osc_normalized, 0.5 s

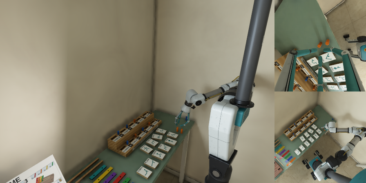R 449 -385 87, 28 5 -96, -61 78 -14, 27, tips 0 -20 199, 17 10 200, -17 10 200. Base. Camera -147 762 847, 64 -68 -35, -73 -68 0

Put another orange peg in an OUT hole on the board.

[-0.088, -0.041, -0.072, 0.005, -0.016, 0.000, 0.70, 0.000, 0.000, 0.000, 0.000, 0.000, 0.000, 0.000, 0.000, 0.000, 0.000, 0.000, 0.000]
